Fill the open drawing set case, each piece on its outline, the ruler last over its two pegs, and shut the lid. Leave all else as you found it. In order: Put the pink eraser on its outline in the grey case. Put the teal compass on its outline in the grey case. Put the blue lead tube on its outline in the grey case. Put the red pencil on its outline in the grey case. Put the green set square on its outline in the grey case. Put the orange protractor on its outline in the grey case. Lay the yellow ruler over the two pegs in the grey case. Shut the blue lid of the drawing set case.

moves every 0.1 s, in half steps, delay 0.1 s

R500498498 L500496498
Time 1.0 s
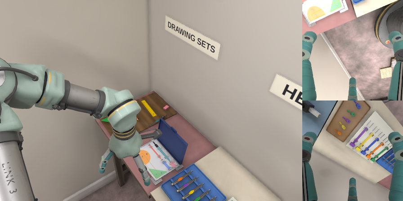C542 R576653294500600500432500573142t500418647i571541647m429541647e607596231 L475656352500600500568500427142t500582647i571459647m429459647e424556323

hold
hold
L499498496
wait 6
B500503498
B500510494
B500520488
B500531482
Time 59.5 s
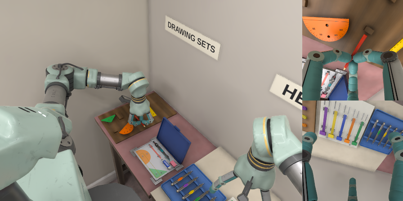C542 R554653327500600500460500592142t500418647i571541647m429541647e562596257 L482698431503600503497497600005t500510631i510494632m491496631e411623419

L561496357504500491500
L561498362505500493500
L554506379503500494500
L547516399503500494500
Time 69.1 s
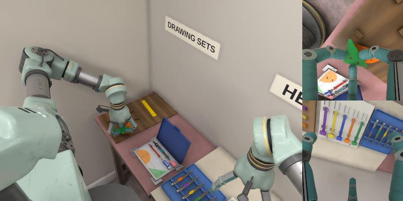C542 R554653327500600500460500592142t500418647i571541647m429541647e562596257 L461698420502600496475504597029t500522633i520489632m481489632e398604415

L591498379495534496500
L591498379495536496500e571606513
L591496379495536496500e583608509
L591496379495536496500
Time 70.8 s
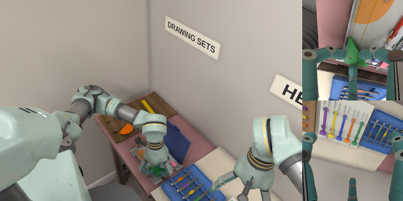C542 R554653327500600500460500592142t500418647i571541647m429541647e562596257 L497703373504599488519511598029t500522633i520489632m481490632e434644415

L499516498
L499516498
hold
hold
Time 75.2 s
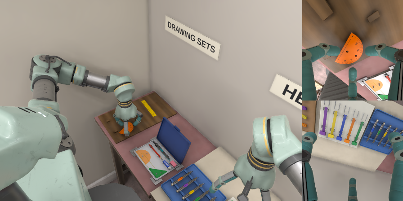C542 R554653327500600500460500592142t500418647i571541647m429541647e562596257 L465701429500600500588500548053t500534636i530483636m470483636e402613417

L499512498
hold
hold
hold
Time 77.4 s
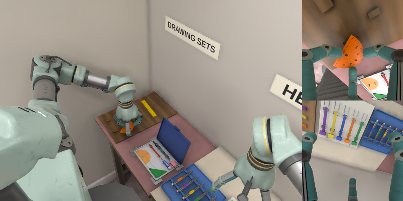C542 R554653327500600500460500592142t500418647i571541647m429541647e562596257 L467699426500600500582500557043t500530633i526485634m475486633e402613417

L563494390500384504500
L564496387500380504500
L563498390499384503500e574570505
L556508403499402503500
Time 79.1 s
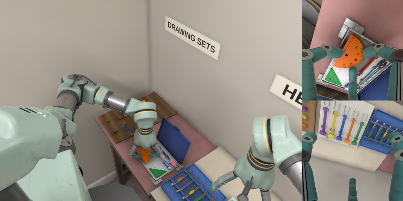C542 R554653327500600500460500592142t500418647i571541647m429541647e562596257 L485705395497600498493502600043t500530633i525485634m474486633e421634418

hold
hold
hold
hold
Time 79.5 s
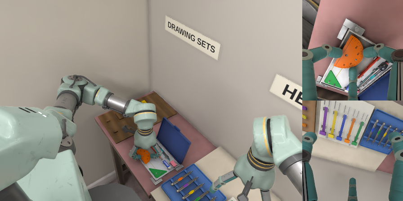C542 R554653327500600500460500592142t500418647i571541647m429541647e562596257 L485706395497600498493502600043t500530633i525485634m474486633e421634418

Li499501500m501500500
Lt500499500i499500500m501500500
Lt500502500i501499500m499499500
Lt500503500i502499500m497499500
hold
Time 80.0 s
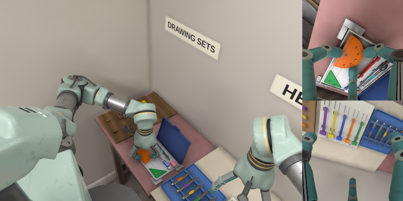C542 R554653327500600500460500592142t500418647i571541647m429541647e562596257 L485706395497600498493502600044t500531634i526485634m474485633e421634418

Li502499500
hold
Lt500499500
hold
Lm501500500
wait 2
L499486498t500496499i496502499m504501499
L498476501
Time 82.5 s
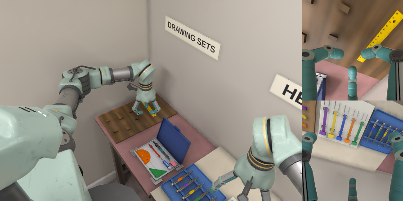C542 R554653327500600500460500592142t500418647i571541647m429541647e562596257 L487698454499600499502501600037t500526633i523487633m477487632e424628420

L518512570502502499500
L513512548
L506508527
L502504512
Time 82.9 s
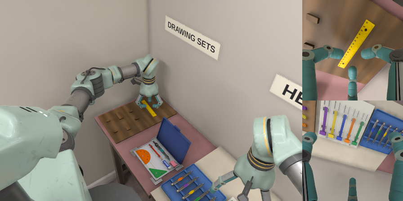C542 R554653327500600500460500592142t500418647i571541647m429541647e562596257 L490700465500600499503501600037t500526633i523487633m477487632e436631419

hold
hold
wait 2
L500502496
L499510494
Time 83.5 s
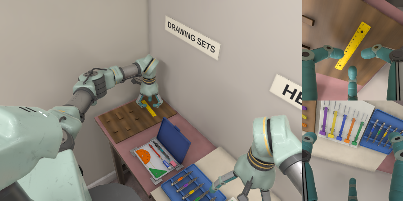C542 R554653327500600500460500592142t500418647i571541647m429541647e562596257 L490701467500600500503500600037t500526633i523487633m477487632e439631419

L497520495
L497524495
L497524495
L498520496
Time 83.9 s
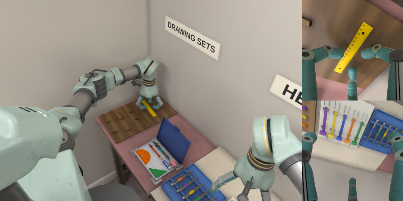C542 R554653327500600500460500592142t500418647i571541647m429541647e562596257 L490704466500600500504500600037t500526633i523487633m477487632e439632419

hold
hold
hold
hold
Lt500493500i493505500m507504500
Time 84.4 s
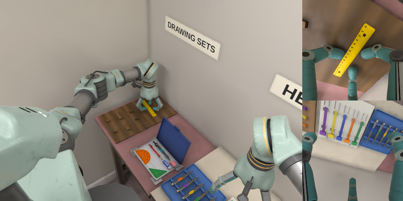C542 R554653327500600500460500592142t500418647i571541647m429541647e562596257 L490706466500600500503500600037t500526633i523487633m477487632e439634418

Lt500489500i490506500m510506500
Lt500490500
Lt500501499i498501498m501501498
Lt500501497i496503496m502499497
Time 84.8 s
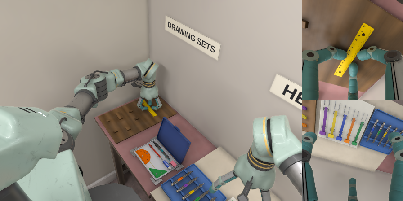C542 R554653327500600500460500592142t500418647i571541647m429541647e562596257 L490706466500600500503500600022t500518634i518489634m484492633e439634418

hold
Lt500497499i494504497m505499499
hold
L498496496
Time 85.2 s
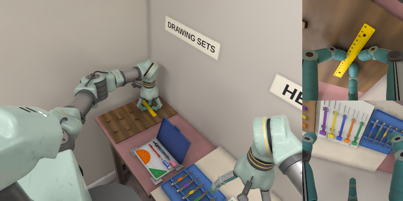C542 R554653327500600500460500592142t500418647i571541647m429541647e562596257 L490706466500600500503500600023t500520632i518490632m484492632e440634418

hold
Li493505497
hold
hold
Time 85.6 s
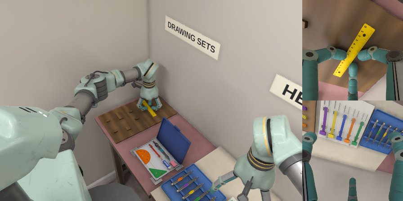C542 R554653327500600500460500592142t500418647i571541647m429541647e562596257 L490706466500600500503500600023t500519632i518490633m484492632e439634418

L498486496
L498474496
L498458488
L495448475i493504496m504501498
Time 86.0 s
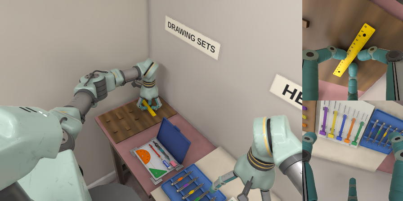C542 R554653327500600500460500592142t500418647i571541647m429541647e562596257 L490705466500600500503500600023t500519632i519490633m484492632e439633419

L490452444500498500500
L481464412500496500500
L477478383
L472486367499496503500
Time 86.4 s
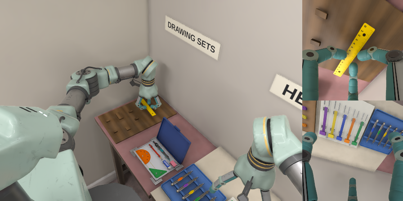C542 R554653327500600500460500592142t500418647i571541647m429541647e562596257 L488699459500600500502500600022t500519632i519490634m485493631e432630420

L472490358499496503500
L473494355497494504500
L475494354
L476496353496494502500
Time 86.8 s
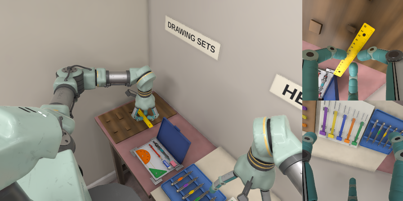C542 R554653327500600500460500592142t500418647i571541647m429541647e562596257 L485698438499600500500500600021t500519632i519490634m485493631e419626419

L488496354
L501498356498494501500
L517500356498494501500m503498499
L527502358
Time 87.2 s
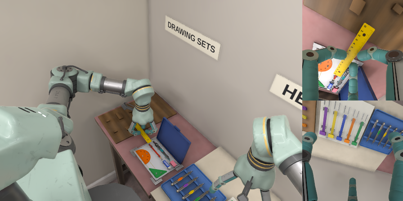C542 R554653327500600500460500592142t500418647i571541647m429541647e562596257 L483697417498600500497500600021t500519632i519490634m485493631e415625419

L532502359496496502500
L532502364498496501500
L528510380498496501500
L523518401
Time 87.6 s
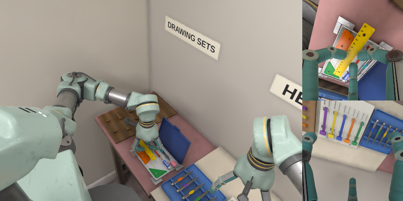C542 R554653327500600500460500592142t500418647i571541647m429541647e562596257 L488698396497600499495501600021t500519632i519490634m485493631e422632419

L515524428
L510524451498498501500
L505518472
hold
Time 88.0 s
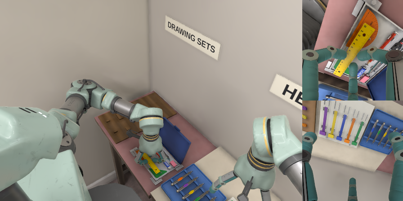C542 R554653327500600500460500592142t500418647i571541647m429541647e562596257 L490702385497600498494502600021t500519632i519490634m485493631e429639417

L502502495500500500500
hold
Li493505495m502497500
hold
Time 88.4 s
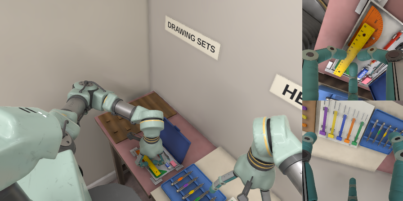C542 R554653327500600500460500592142t500418647i571541647m429541647e562596257 L491703384497600498493502600021t500519632i519490634m485493631e430640416

L499498498
L499502498i493504496m503500499
L499508498499500498500
L499512498
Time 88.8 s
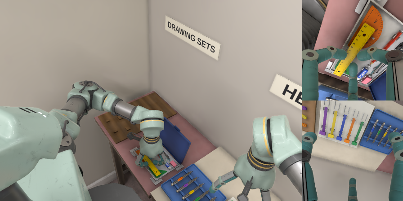C542 R554653327500600500460500592142t500418647i571541647m429541647e562596257 L491703384497600498493502600022t500519632i519490634m485493631e430640416

L499512498
L497510499
L499508498
L499506498
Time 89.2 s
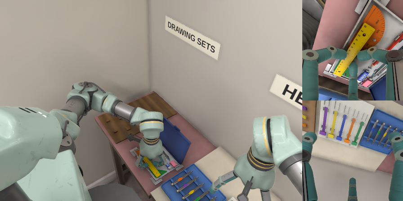C542 R554653327500600500460500592142t500418647i571541647m429541647e562596257 L490705384497600497493502600022t500519632i519490634m485493631e429641416

hold
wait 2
Li494503497m502500499
Lt500499500i498501499m501500500
Lt500501500i501500500m499500500
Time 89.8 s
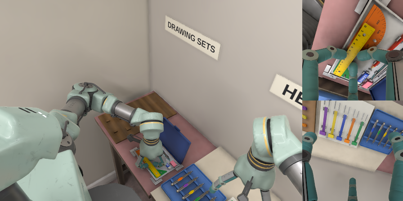C542 R554653327500600500460500592142t500418647i571541647m429541647e562596257 L491706384497600497493502600022t500519632i519490634m485493631e429642416

Lt500502500i502499500m498499500
Lt500504500i503498500m497498500
Lt500503500
Li503498501
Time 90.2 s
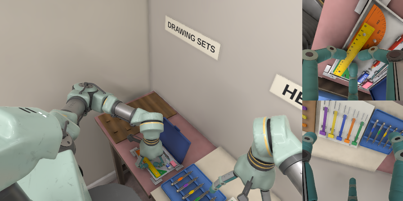C542 R554653327500600500460500592142t500418647i571541647m429541647e562596257 L491706384497600497493502600025t500521632i519489633m483492632e429642416

Li503498501
Li503498501
hold
Li503499501
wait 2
L499486498t500508500i509495500m492494500
L500472500i509494500
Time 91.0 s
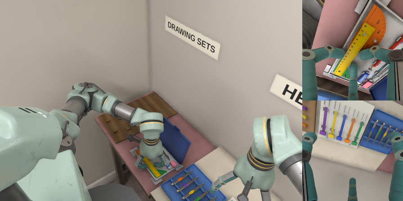C542 R554653327500600500460500592142t500418647i571541647m429541647e562596257 L491706384497600497493502600030t500523632i523488633m482491632e429642416

L506448503i508494500m493495501
L516426512i500499500
L532408526502500499500t500501501i497502500
L550394541504500498500i496503499m499499500
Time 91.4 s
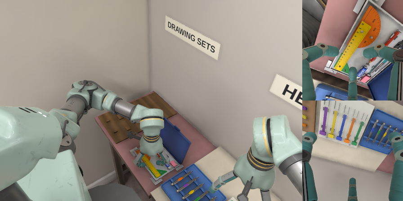C542 R554653327500600500460500592142t500418647i571541647m429541647e562596257 L491701385497600497493502600048t500530632i531482633m474485632e430639417

L564388554
L574384560503500496500
L580394563503500496500i499500500
L584410566503500496500
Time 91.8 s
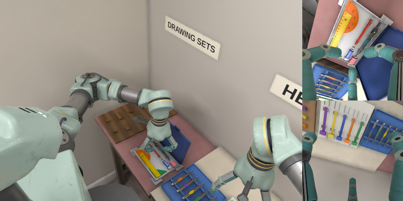C542 R554653327500600500460500592142t500418647i571541647m429541647e562596257 L500685392498600499493501600046t500531633i527485632m473485632e436632419

L588446566
L588484561
L565524544
L536550524
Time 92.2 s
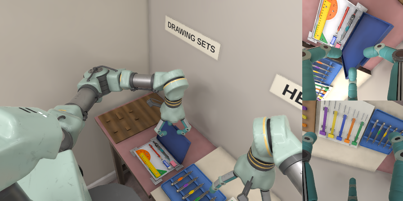C542 R554653327500600500460500592142t500418647i571541647m429541647e562596257 L513675402500600499493501600046t500531633i527484632m473485632e446627419

L508556507
L494548497
L492530493
hold
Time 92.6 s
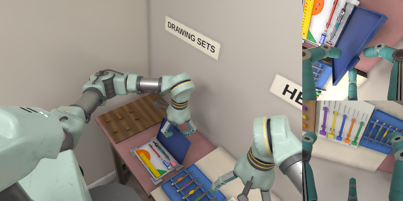C542 R554653327500600500460500592142t500418647i571541647m429541647e562596257 L517683405500600500493500600046t500531633i527484632m473485632e448631418

hold
hold
hold
hold
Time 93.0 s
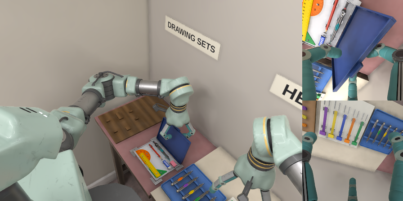C542 R554653327500600500460500592142t500418647i571541647m429541647e562596257 L517685405500600500493500600046t500531633i527484632m473485632e448632418

L491492491
L480488484
L461482471
L441478459
L423480447
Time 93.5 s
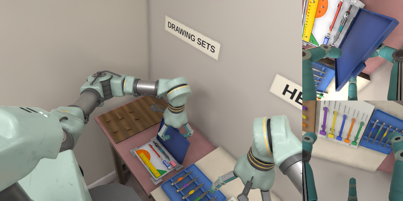C542 R554653327500600500460500592142t500418647i571541647m429541647e562596257 L514684403500600500493500600046t500531633i527484632m473485632e446632418

L409490438
L403508435
L403526435
L408546436
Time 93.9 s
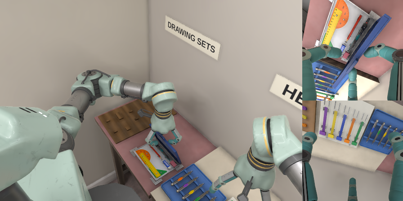C542 R554653327500600500460500592142t500418647i571541647m429541647e562596257 L501683394500600500493500600046t500531633i527484632m473485632e437631419

L415562442
L430574452
L444578460
L461570471
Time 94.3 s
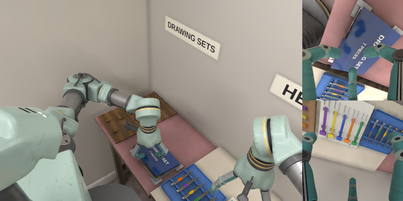C542 R554653327500600500460500592142t500418647i571541647m429541647e562596257 L488692386500600500493500600046t500531633i527484632m473485632e427633419

L473558480
L484542488
L489530492
L493524495
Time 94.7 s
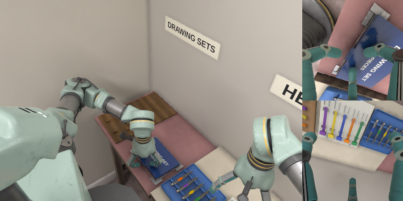C542 R554653327500600500460500592142t500418647i571541647m429541647e562596257 L484701383500600500493500600046t500531633i527484632m473485632e424637417

L495518496
L495514496
hold
Lm500500501
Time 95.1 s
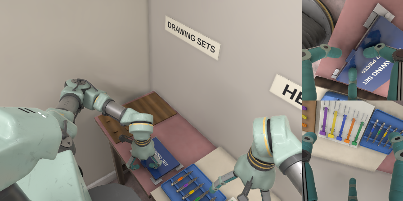C542 R554653327500600500460500592142t500418647i571541647m429541647e562596257 L484704383500600500493500600046t500531632i527484632m473485632e423638417

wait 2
L495494496t500505507i508495510m490494512
L492482493497500504500t500519515i514492514m482490517
L488458491497500506500t500527514i515492510m477486516
L484440488494500510500t500526508i511494505m472482511
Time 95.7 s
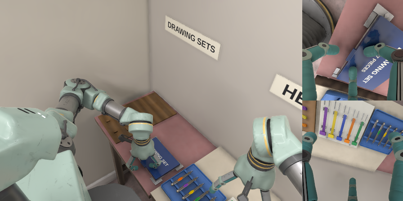C542 R554653327500600500460500592142t500418647i571541647m429541647e562596257 L484702383501600500493500600054t500534638i535480642m473485638e423637417

L482422487493500513500t500518502m475484505
L480400484493500513500t500502500m491494500
L477390483493502513500t500495500m505503498
L476396481492502511500t500494500m509505498
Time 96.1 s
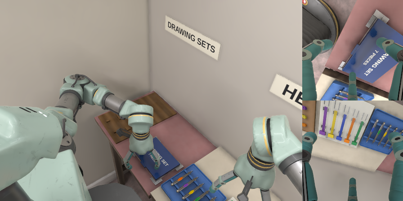C542 R554653327500600499460500592142t500418647i571541647m429541647e562596257 L481693381496600497493502600100t500559647i545474647m445468649e424633418

L481414486494500510500m506504498
L485436490
L492460493497500504500
hold
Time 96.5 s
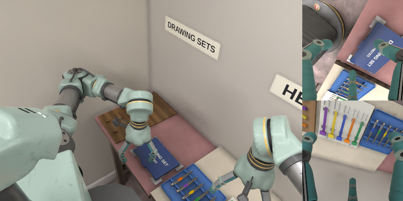C542 R554653327500600500460500592142t500418647i571541647m429541647e562596257 L478679379491599494493505600090t500553647i545474647m454473647e425628420

hold
hold
hold
hold
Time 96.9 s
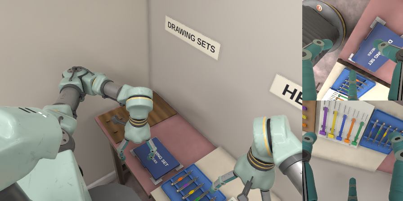C542 R554653327500600500460500592142t500418647i571541647m429541647e562596257 L478676379490599493493506600090t500553647i545474647m454473647e425627420

hold
hold
hold
hold
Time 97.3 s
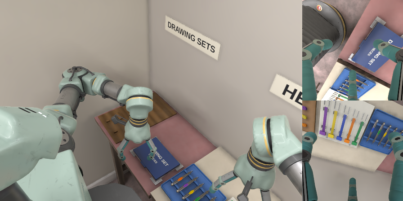C542 R554653327500600500460500592142t500418647i571541647m429541647e562596257 L478676379490599493493506600090t500553647i545474647m454473647e425627420

hold
hold
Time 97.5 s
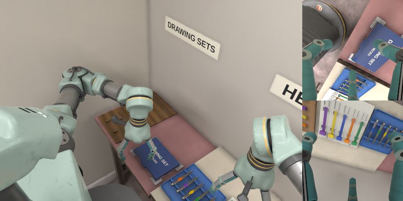C542 R554653327500600500460500592142t500418647i571541647m429541647e562596257 L478676379490599493493506600090t500553647i545474647m454473647e425627420

hold
hold
hold
hold
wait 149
done
